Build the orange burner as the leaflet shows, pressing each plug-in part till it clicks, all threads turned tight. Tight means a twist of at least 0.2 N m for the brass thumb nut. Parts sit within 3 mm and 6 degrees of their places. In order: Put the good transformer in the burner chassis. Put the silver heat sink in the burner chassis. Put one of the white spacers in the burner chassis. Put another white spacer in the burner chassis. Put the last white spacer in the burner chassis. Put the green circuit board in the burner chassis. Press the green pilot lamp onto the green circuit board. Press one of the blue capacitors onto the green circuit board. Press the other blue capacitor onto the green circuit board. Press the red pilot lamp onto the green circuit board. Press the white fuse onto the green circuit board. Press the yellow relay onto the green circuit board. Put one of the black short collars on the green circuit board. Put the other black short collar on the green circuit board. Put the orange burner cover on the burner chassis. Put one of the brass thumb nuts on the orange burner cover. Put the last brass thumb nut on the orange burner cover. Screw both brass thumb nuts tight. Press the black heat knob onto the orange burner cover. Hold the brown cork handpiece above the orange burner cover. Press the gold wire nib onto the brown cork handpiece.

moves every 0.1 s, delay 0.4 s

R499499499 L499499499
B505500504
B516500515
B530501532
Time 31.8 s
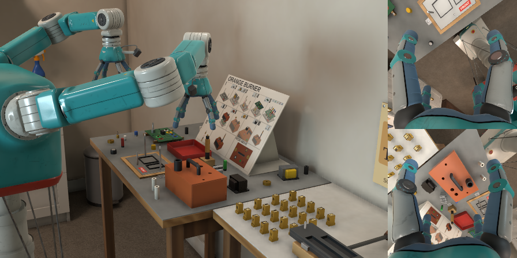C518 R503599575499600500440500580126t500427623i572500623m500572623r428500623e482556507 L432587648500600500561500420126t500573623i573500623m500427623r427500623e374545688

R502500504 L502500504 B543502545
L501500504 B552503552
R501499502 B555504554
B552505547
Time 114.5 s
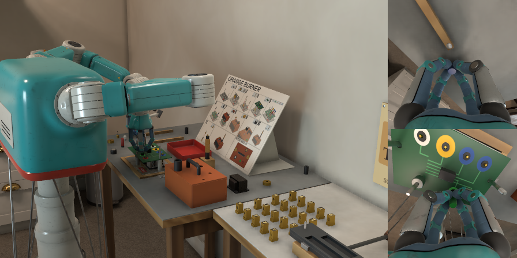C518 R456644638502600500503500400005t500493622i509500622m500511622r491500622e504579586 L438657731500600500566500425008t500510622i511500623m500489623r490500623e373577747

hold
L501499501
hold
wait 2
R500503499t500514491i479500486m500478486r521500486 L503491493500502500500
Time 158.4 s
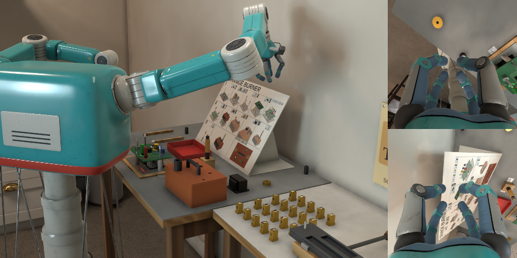C518 R570581643529594518406524525034t500476623i523500623m500523623r477500623e533554567 L419628691500600500592500540025t500519623i520500623m500481623r481500623e349566706

R529536479501501500500
R521545484501501500500
R511550491
R504553497
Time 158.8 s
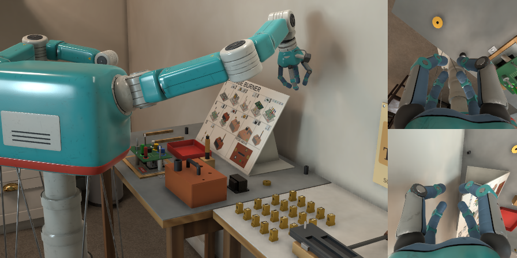C518 R590588630532594516409525534034t500476623i523500623m500523623r476500623e532554564 L419628691500600500592500540025t500519623i520500623m500481623r481500623e349566706

R500554500
R499554501
R499554500
R500552500
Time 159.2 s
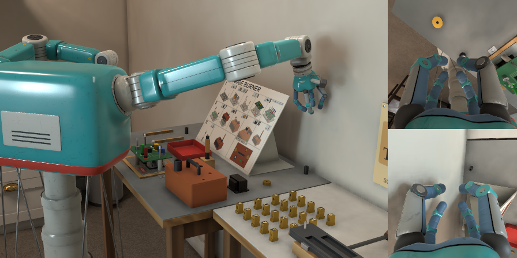C518 R598611625532593516410525535034t500476623i523500623m500523623r476500623e532554563 L419628691500600500592500540025t500519623i520500623m500481623r481500623e349566706

R500546500
R500539500
R499528499
R499518499
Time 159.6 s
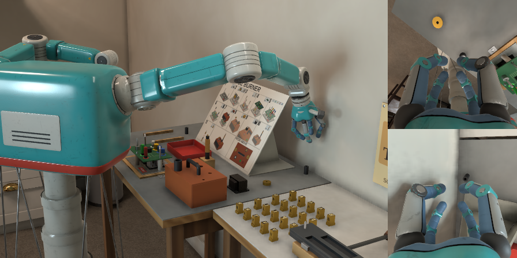C518 R598636625532593516410525535034t500476623i523500623m500523623r476500623e535557568 L419628691500600500592500540025t500519623i520500623m500481623r481500623e349566706

R500508500
hold
hold
hold
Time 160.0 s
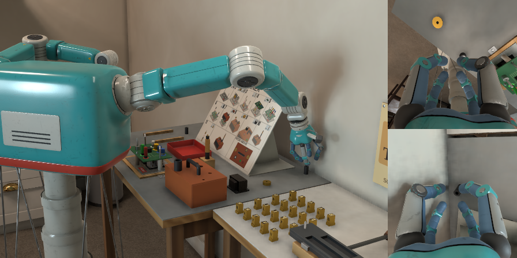C518 R597649625532593516410525535034t500476623i523500623m500523623r476500623e537560572 L419628691500600500592500540025t500519623i520500623m500481623r481500623e349566706

hold
R499501502t500504500i496500500m500496500r504500500
R498504505t500505500i495500500m500495500r505500500
R497509506
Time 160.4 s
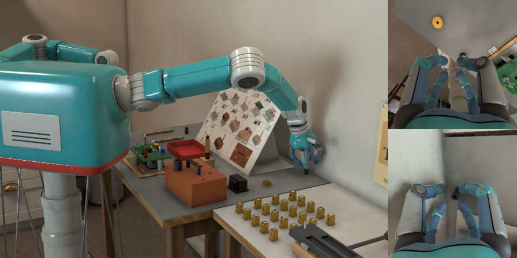C518 R598650625532593516410525535034t500476623i523500623m500523623r476500623e537561573 L419628691500600500592500540025t500519623i520500623m500481623r481500623e349566706

R498512505t500505500i495500500m500495500r505500500
R499510502t500505500i495500500m500495500r505500500
R500506500t500505500i495500500m500495500r505500500
Rt500505500i495500500m500495500r505500500
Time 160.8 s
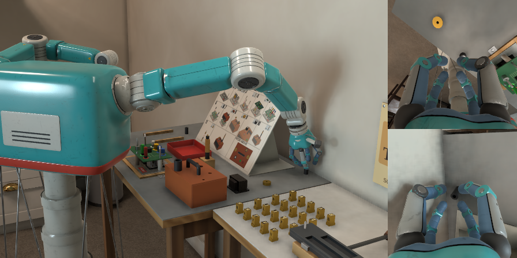C518 R597652626532593516410525535027t500480623i520500623m500520623r479500623e538562575 L419628691500600500592500540025t500519623i520500623m500481623r481500623e349566706

Rt500505500i495500500m500495500r505500500
Rt500505500i495500500m500495500r505500500
Rt500500499i494500500m500499500r506500500
Rt500504498i494500497m500493497r506500497
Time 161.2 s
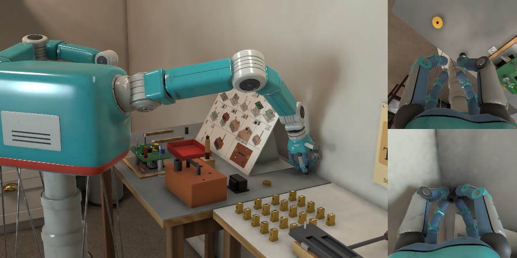C518 R597656627532593516410525535015t500486623i515500623m500515623r485500623e539563576 L419628691500600500592500540025t500519623i520500623m500481623r481500623e349566706

R499498500t500512493i483500489m500482489r517500489
R499490499t500519489i474500481m500473482r526500481
R499479497t500519488i473500480m500472480r527500480
R499466494r526500481
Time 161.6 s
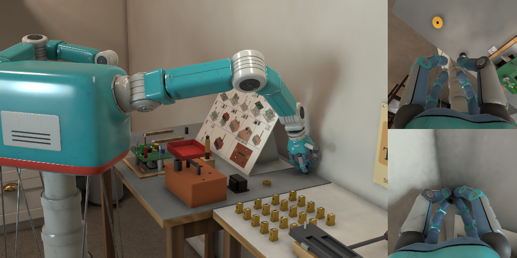C518 R597656627532593516410525535012t500487623i512500624m500513624r488500624e539563576 L419628691500600500592500540025t500519623i520500623m500481623r481500623e349566706

R498458492
R496455489e488488476
R496456487e487492474
R496457485
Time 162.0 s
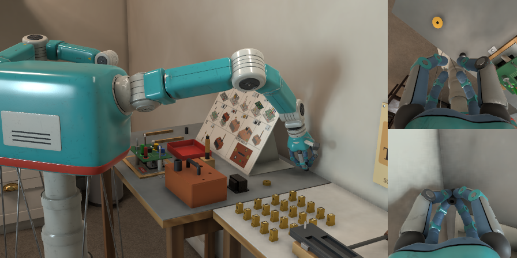C518 R596650627532593516410525535008t500490622i511500623m500511623r489500622e537560572 L419628691500600500592500540025t500519623i520500623m500481623r481500623e349566706

R495458484
R495462485
R496471486
R498487491
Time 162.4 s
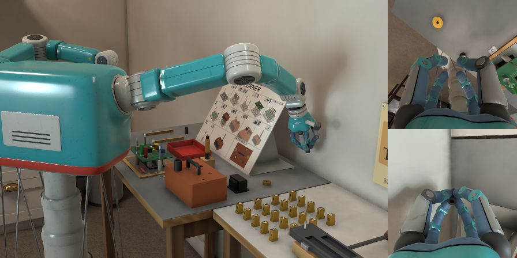C518 R595631622532593516410525535008t500490622i511500623m500511623r489500622e531555561 L419628691500600500592500540025t500519623i520500623m500481623r481500623e349566706

R499500496
R499504498
hold
R500499499
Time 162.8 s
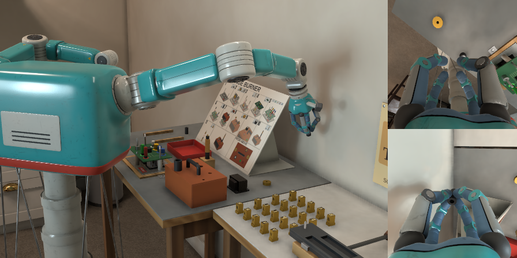C518 R593617616532593516410525535008t500490622i511500623m500511623r489500622e527553555 L419628691500600500592500540025t500519623i520500623m500481623r481500623e349566706

hold
hold
B500500495
B501500486
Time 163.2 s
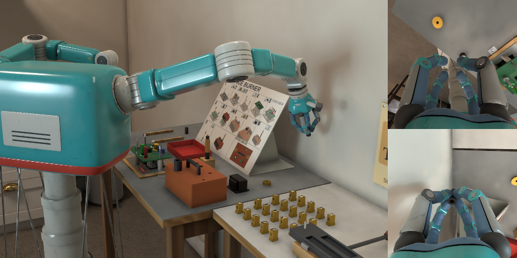C518 R593618615532593516410525535008t500490622i511500623m500511623r489500622e527553555 L419628691500600500592500540025t500519623i520500623m500481623r481500623e349566706

B501500474
R500499497 B501499463
B502498454
R500499499 L501499500 B502497447
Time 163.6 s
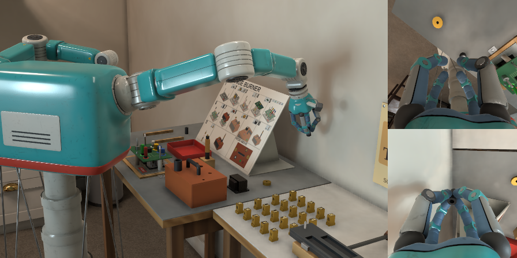C518 R593618615532593516410525535008t500490622i511500623m500511623r489500622e526553553 L419628691500600500592500539025t500519623i520500623m500481623r481500623e350566707

B503496440
B503494434
L500499499 B504492432
R500499500 B504490429
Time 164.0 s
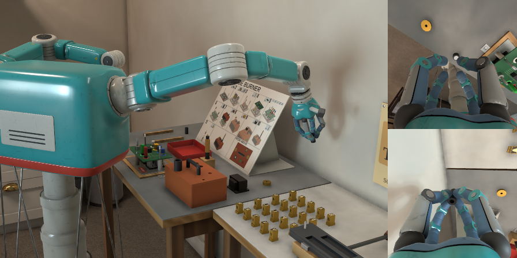C518 R593618592534593512415525545008t500490622i511500623m500511623r489500622e518553537 L429628688500600500596500528025t500519623i520500623m500481623r481500623e363566712

R500499499 B503488429
Rr525500482 B503486431
B502483431
R501500499 B502481433
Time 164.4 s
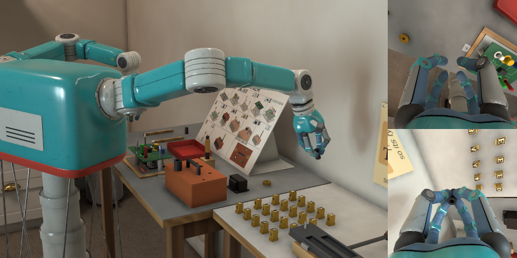C518 R585618552536593505426525563008t500490622i511500623m500511623r489500622e500553514 L446628681500600500600500507025t500519623i520500623m500481623r481500623e389566719

B501479435
B501477440
R501499501 B500474448
B500473455
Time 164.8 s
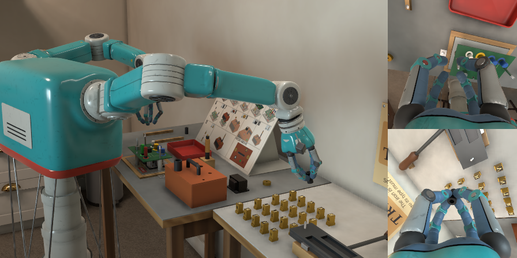C518 R568618512536593496443525578008t500490622i511500623m500511623r489500622e477553495 L463628669500600500599500484025t500519623i520500623m500481623r481500623e416566720

B499471463
R500499501 B498469471
B498468475
R499498499 B498467479
